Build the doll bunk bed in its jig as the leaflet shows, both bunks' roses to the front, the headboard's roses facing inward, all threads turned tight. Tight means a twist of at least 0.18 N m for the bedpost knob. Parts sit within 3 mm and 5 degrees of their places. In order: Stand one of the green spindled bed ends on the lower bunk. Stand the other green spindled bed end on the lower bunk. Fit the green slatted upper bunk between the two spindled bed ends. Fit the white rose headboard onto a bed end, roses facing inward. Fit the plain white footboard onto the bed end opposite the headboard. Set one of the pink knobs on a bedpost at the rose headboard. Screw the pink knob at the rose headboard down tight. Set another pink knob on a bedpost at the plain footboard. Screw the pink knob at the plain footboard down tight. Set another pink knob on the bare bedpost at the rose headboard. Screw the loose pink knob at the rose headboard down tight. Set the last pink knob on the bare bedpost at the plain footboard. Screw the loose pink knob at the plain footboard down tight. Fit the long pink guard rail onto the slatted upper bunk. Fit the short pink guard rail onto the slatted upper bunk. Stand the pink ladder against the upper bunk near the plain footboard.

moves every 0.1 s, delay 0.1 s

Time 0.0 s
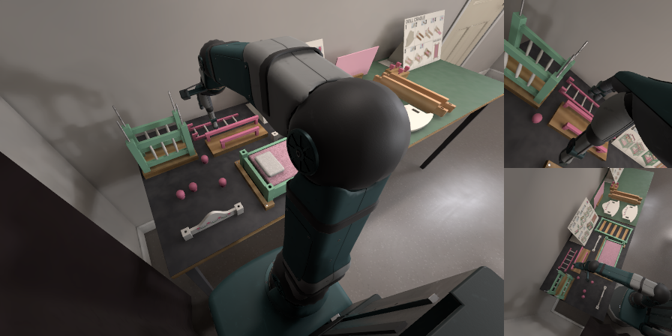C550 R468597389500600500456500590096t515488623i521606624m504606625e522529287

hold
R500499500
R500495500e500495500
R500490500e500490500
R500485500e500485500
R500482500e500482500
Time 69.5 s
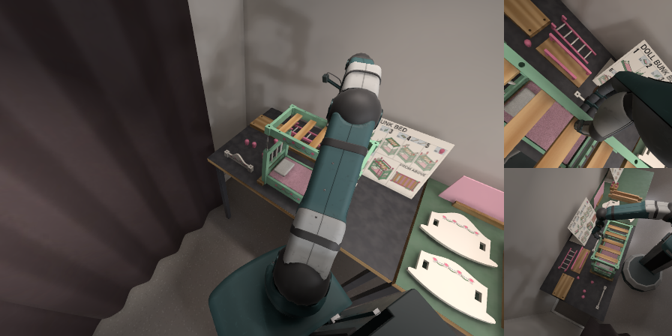C550 R582631420466585460552552567015t515532624i520560625m505562625e553560338

hold
hold
hold
hold
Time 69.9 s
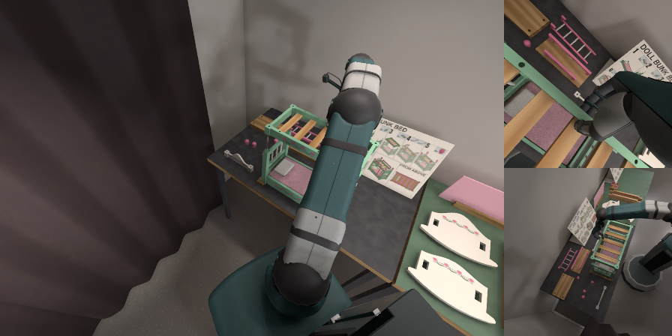C550 R582631420466585460552552567015t515532624i520560625m505562625e553560338

hold
R499500500
R499501499
R499501499
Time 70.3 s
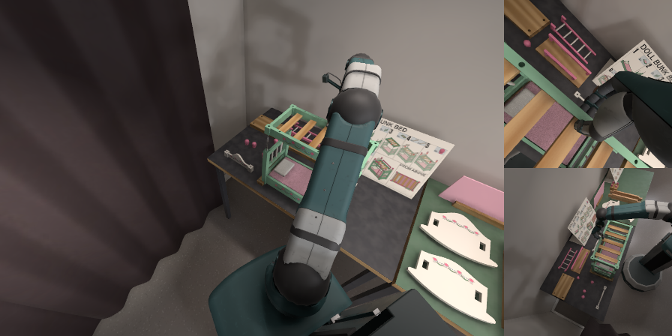C550 R582631421466585460552552567015t515532624i520560625m505562625e553560338

R500500499
R500501500
R500502500
R499502500
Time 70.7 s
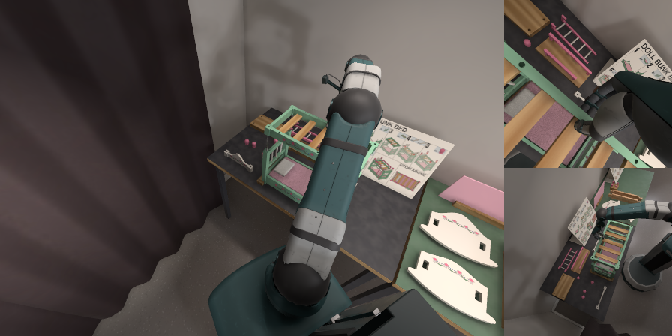C550 R582632420466585460552552567015t515532624i520560625m505562625e553560338

R499502499t502518494i500490497m500491496
R500503499
R500503500
R500503500
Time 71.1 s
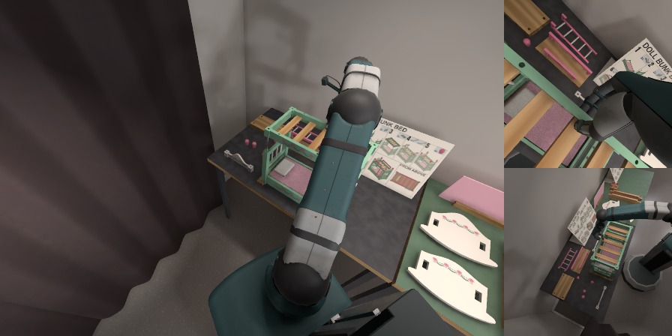C550 R582634420466585460552552567015t515532624i521560625m504562625e553560339

R499502500
R500502500t501517495m500492497
R500503500
R500504499
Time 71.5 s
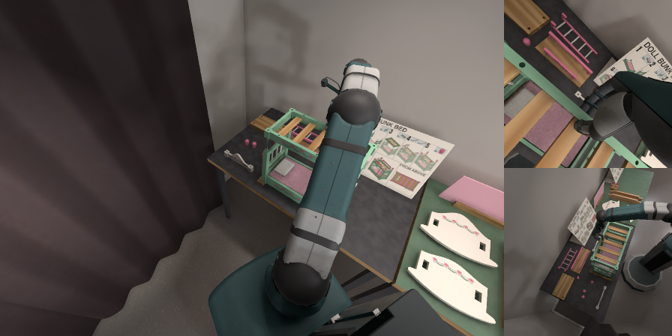C550 R582635421466585460552552567015t515532624i521561625m504562625e553561339

R499503499t501516495i500491497
R499502500t501514495i500492498m500493497
R500503500t501513496i500493498
R500502500i500494498
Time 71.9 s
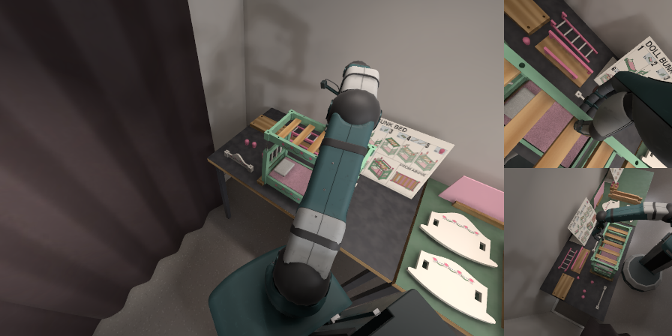C550 R582637421466585460552552567016t515531624i521561625m504562625e553561339

Rt501512496m500494498
hold
Rt501514496
R500500500t501517495i499492498m500493498
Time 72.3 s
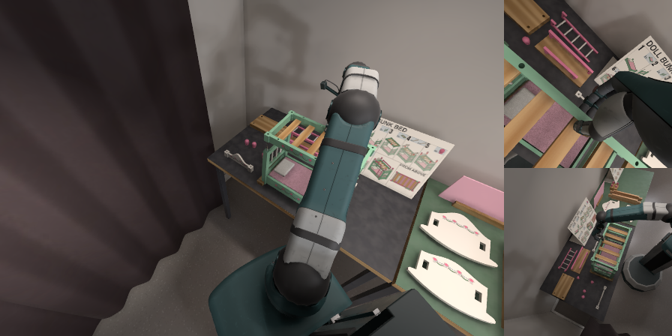C550 R582637421466585460552552567017t515530624i521561625m504562625e553561339

R500509500498500501500t501518494i499492497m500492497
R499518501497500502500t501517495
R499521501t501515495m500493497
R500519500i500493498
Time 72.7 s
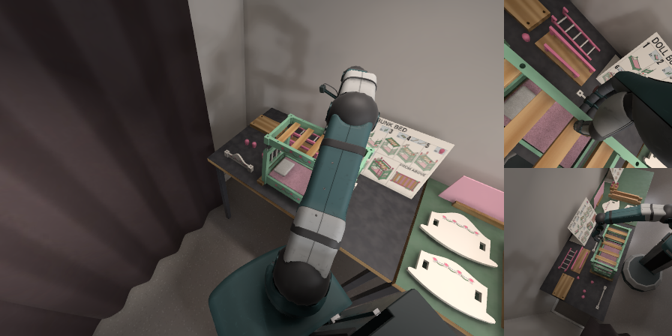C550 R582643421465584459552554566016t515531624i521561625m504562625e554563341

R500517499
R500516499t501516495i500492498m501492497
R499514500
R499513500
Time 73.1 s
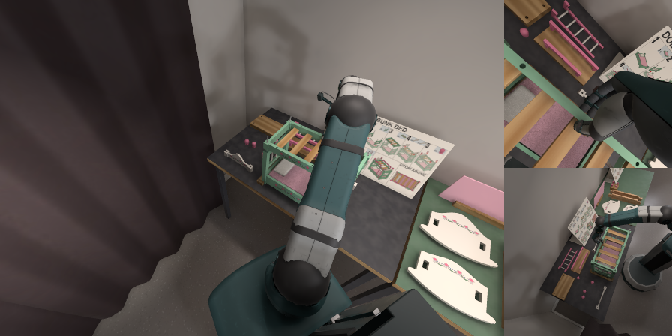C550 R582650421465584459552554566016t515531624i521561625m504563625e554566342

R500510499
R500507499t501515495i499493498
R500504500t501514496m500493497
R500503500
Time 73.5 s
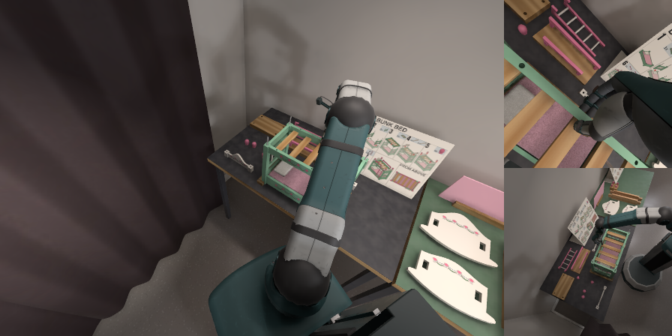C550 R582654421465584459552554566016t515531624i521561625m504562625e555567343

Ri500494498
Rt500513496m500494498
hold
Rt501515495
R499502499500500500500t501512497i500496499m500496499
Rt500504499i500499499m500499499
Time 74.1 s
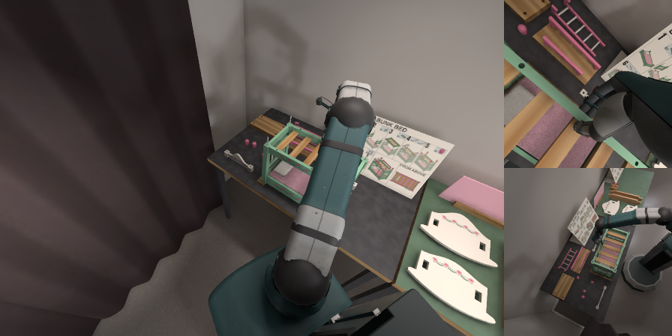C550 R582655421465584459552554566016t515530624i521560625m504561625e555568344

Rt500499500i500501500m500501500
Rt500497500i500503500m500503500
Rt500495500i500505500m500506500
Rt500491500i500511500m500510500
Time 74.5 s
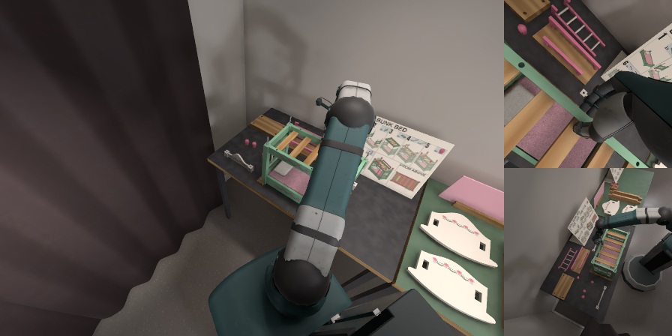C550 R582655421465584459552554566021t515527624i521563625m504564625e555567343

Rt500494500
Ri500506501
hold
hold
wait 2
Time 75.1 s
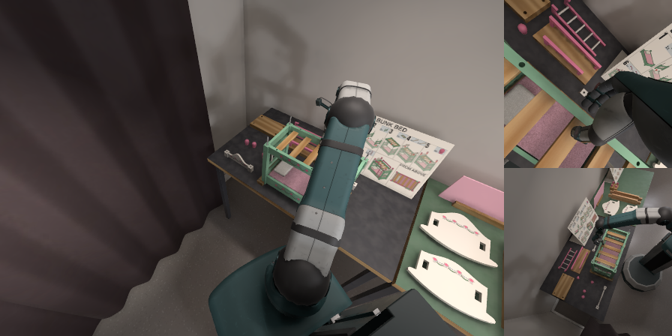C550 R582655421465584459552554566037t515521624i521573626m504573625e555567343

hold
R501499500
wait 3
R500489501
R500478501
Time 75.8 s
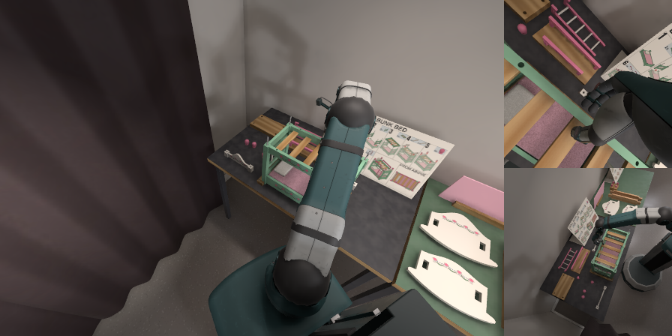C550 R582655421465584459552554566037t515521624i521573626m504573625e555567343

R500474500
R500479499
R500488500
hold
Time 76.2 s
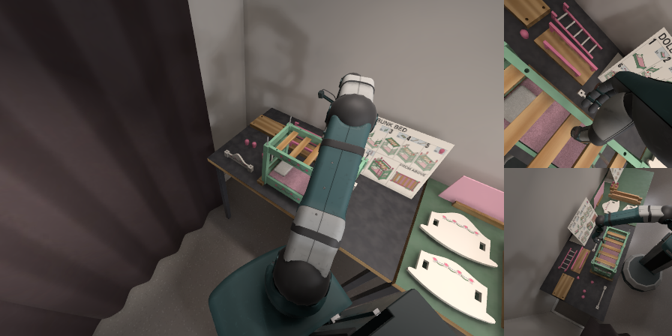C550 R582646421465584459552554566037t515521624i521573626m504573625e554565342

hold
hold
Ri499501500m500499500
Rt500493502i498509502m500491496
Rt500481501i497521501m501479480
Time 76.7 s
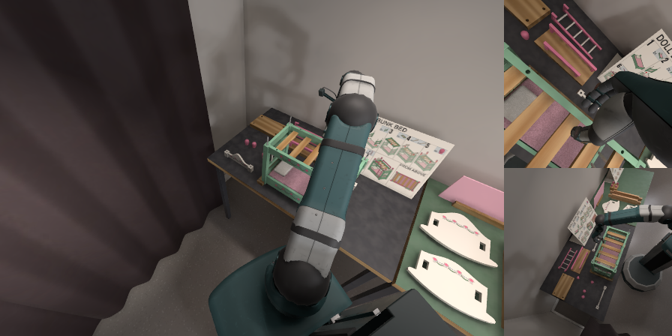C550 R582645421465584459552554566038t515520624i521574626m504572625e554565342

Rt501473499i496527498m502474461
Rt501475497i496522496m502483458
hold
hold
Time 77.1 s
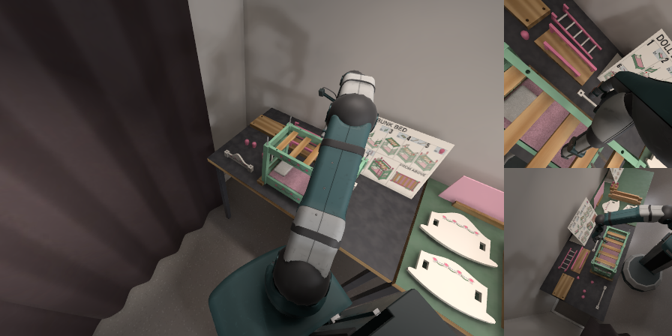C550 R582645421465584459552554566067t515492624i516603624m506544581e554565342

Rm500500497
hold
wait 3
R489492506501505500500t500508502i500492502
R476484512503511500500t500516500i500482497
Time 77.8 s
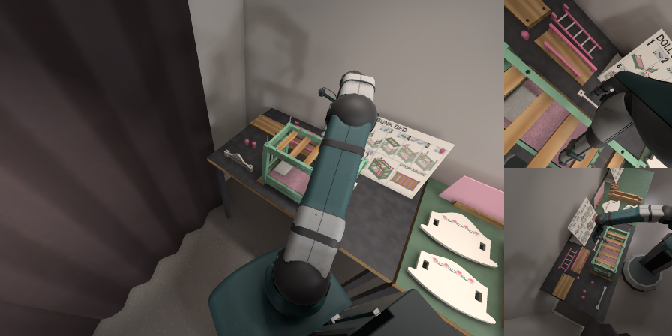C550 R582645421465584459552554566072t515488623i515605624m506544575e554565342

R461479516504517501500t500515499i500483496
R450478516504521502500t500511494i500486487
R443481514504522503500t500510489i501488486
R440486510503522503500t500511485i501490489
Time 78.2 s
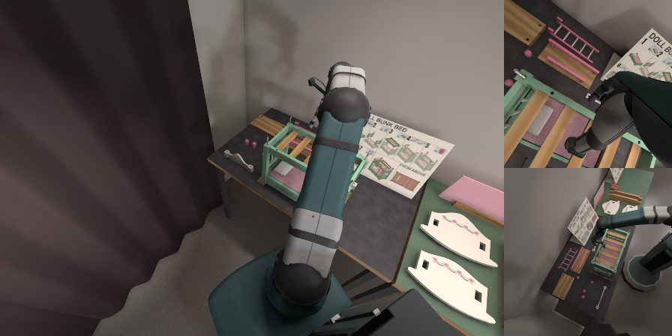C550 R570639426457585469563552558047t516503623i516586621m506544575e547560340

R437491508501522504500t501512488i501490495
R436495508500521504500t501512493i501490499
R436500509500521504500t501510498
R437505511500521504500t501510499i501495500
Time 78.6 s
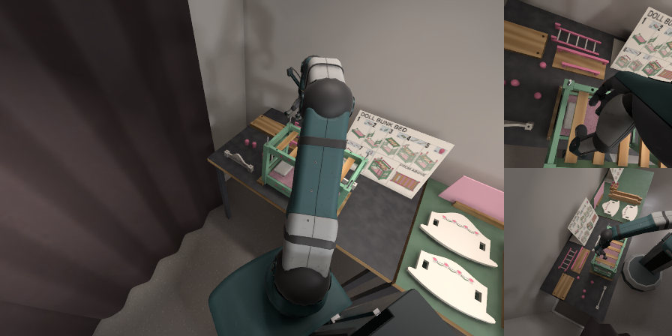C550 R541633432445583489576555535022t517520607i517570608m506544575e536555338

R442514511499521504500i500496500
R446524512499522504500t499498500i500498499m500500499
R452535510498524504500t500502498i502490496m500500497
R455543508497526503500t500501500i500499500m500499500
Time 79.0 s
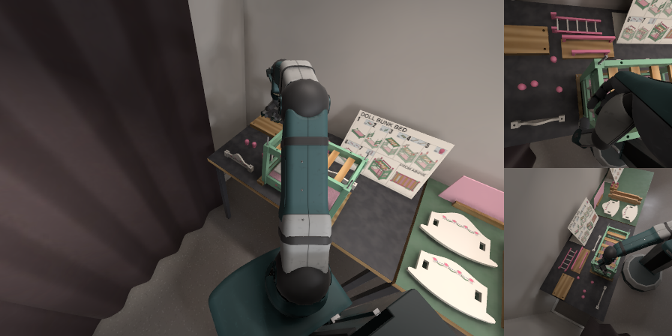C550 R517639437440580507580559510011t517528606i518564608m506544574e526557342

R459550506496528503500t501503500m500500501
R462554505496528502500t500501501
R465555503497528502500
R467556502497528501500
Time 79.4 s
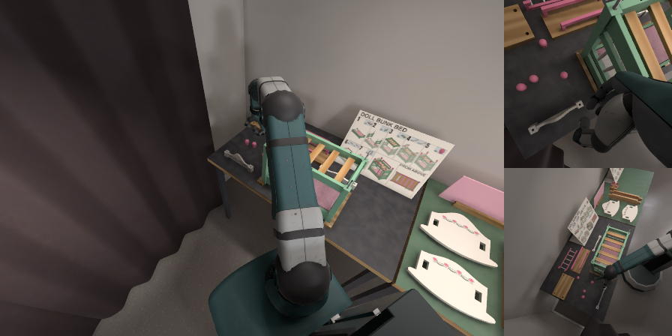C550 R499659441443578526574562476009t518530606i518563607m506544574e517568349

R468556501497528501500
R469557501497526500500
R474555502498523500500
R480552502499518500500
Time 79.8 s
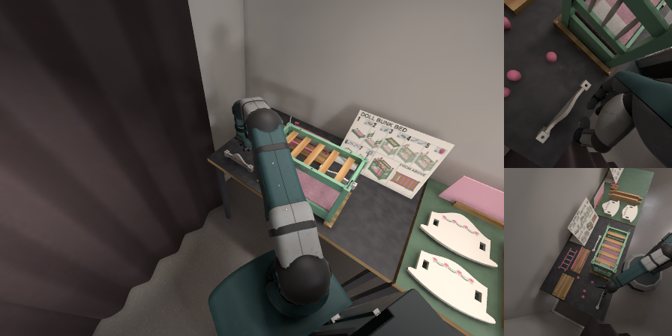C550 R486682443456579542558561446009t517530606i518563608m506544574e508584356

R488541502500512500500
R494530501500506500500
R498515501
hold
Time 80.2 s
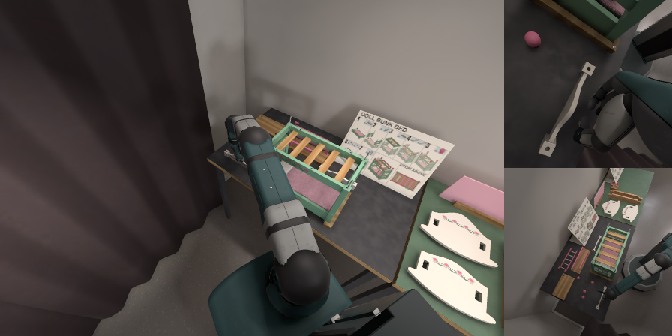C550 R480700444465580548547560435009t517530606i518563608m506544574e504600359

hold
hold
hold
Rt512499500i503493502m500494502
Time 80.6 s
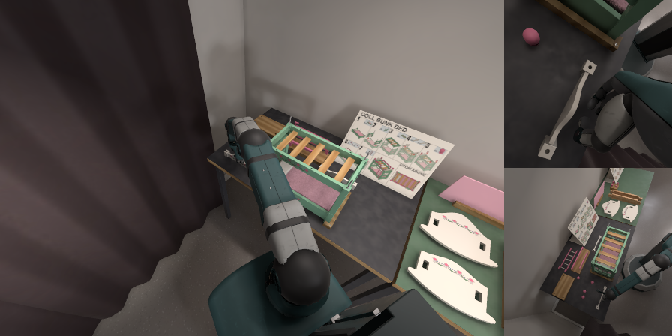C550 R480702444465580549547560435009t517530606i518563608m506544574e503602359

Rt513499500i503491502m500496504
Rt512499499i502491502m500497505
Rt512499498i501491501m499498506
Rt511499498i500490500m499498506
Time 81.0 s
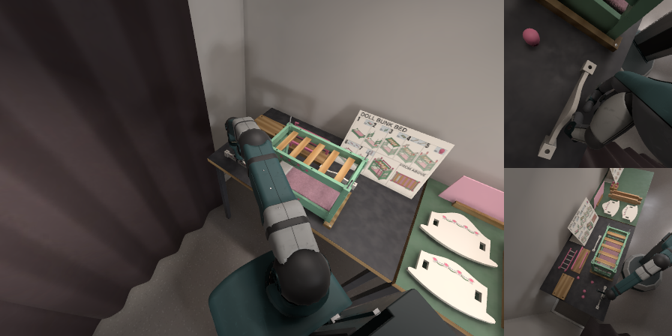C550 R480702444465580549547560435003t531529606i521554610m506539579e503601359

Rt511500498i500489497m500498506
Rt510500498i499488495m500498506
Rt510501497i499488493m500499506
Rt510501496m500499506
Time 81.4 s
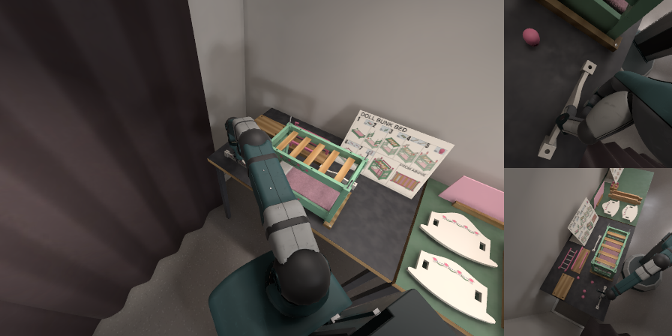C550 R480702444465580549547560435000t546529603i520540607m506536588e503601359

Rt510501496m500499506
Rt510501495m500500506
Rm500500507
R500502500m500500503
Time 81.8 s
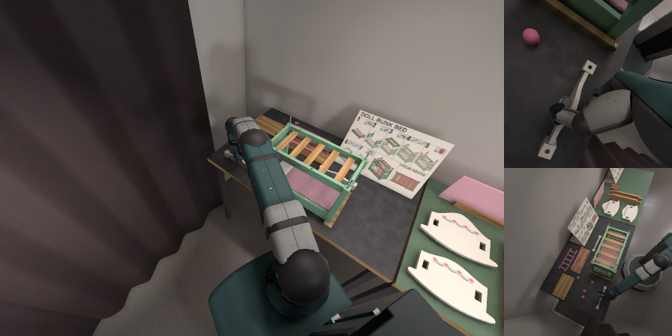C550 R480702444465580549547560435000t559530598i520534603m506535596e503601359

R500509500m500500503
R500516501
R501520502
R501519501
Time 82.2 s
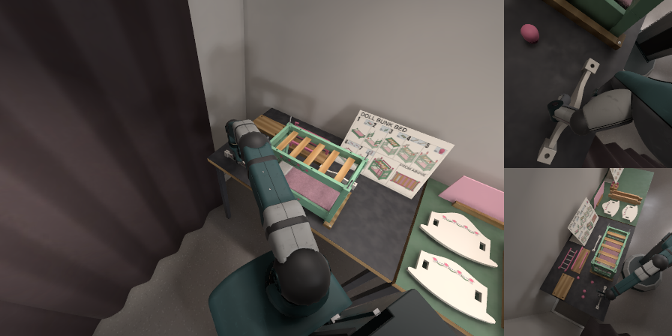C550 R480706444465580549547560435000t561530596i520534603m506535600e503605359

R502514501
R502510502
hold
hold
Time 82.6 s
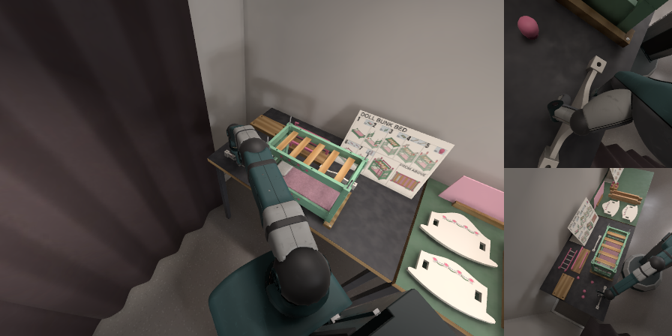C550 R481712445465580549547560435000t561530596i520534603m506535600e504611360

hold
R500500500
Rt493499504
hold
Rt493499503
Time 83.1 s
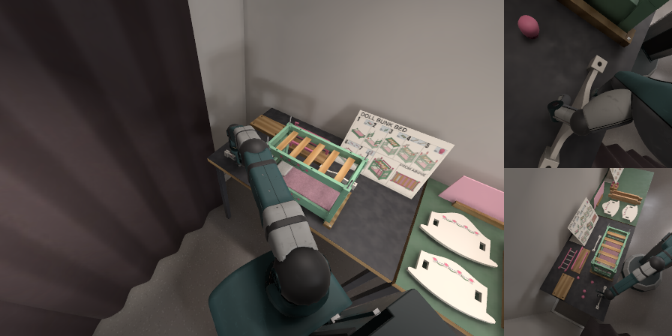C550 R481712445465580549547560435000t559530598i520533603m506535600e504612360

Rt493499503
Rt493499503
Rt493500503
Rt493500502
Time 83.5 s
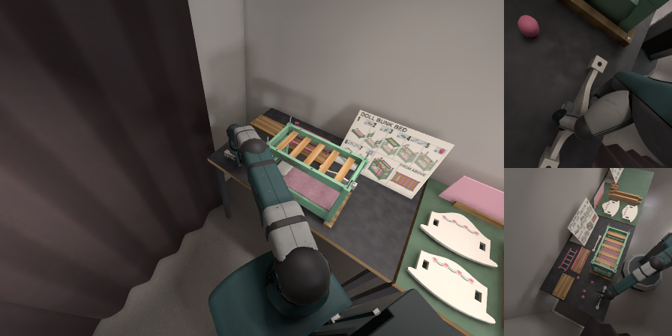C550 R481712445465580549547560435000t549529602i520533603m506535600e504612360

Rt493500502
Rt493500501
Rt493500501
Rt493500501
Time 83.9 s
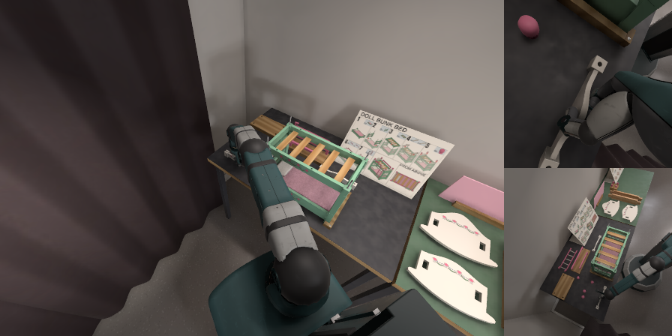C550 R481712445465580549547560435000t540529605i520534603m506535600e504612360

Rt493500501i500499499
Rt492500501
R500499500
R500492500i500498499
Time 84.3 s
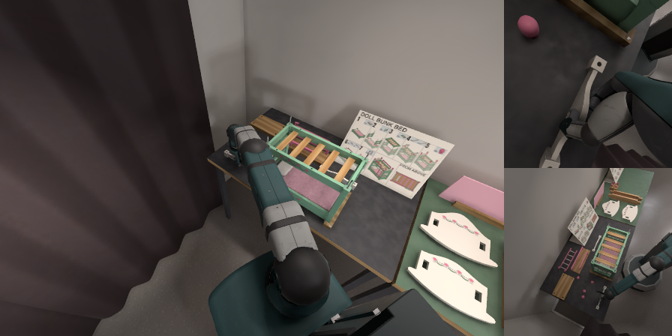C550 R481712445465580549547560435000t538528606i519533603m506535600e504612360

R500486500
R500488500
hold
hold
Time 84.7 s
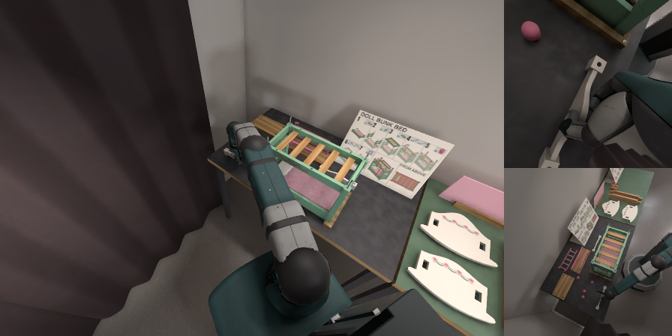C550 R481708445465580549547560436000t538527606i519533603m506535600e504608360

hold
R503486499500497500500
R507471499500492500500
R514456498500485500500
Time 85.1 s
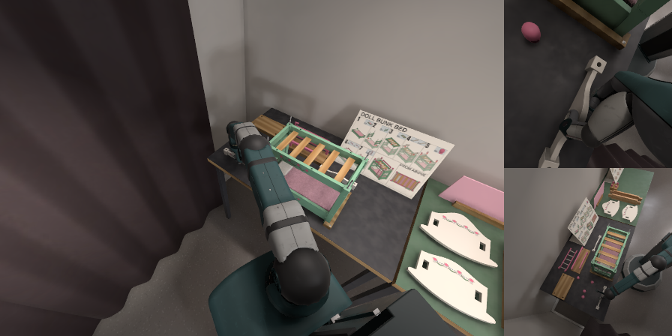C550 R481706445464580548548560436000t537527606i519533603m506535600e504606360

R520450496500478500500
R525445496500473500500
R527445494500471500500
R529445493500470500500
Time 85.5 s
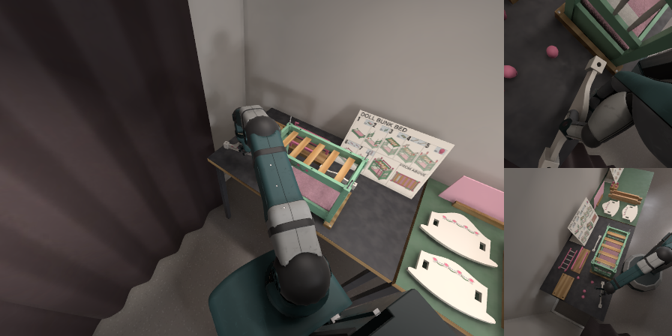C550 R488686443451580536564561453000t537527606i519533603m506535600e509587357

R530446492500469500500
R531447492500469500500
R532447492500469499500
R532448491500469499500
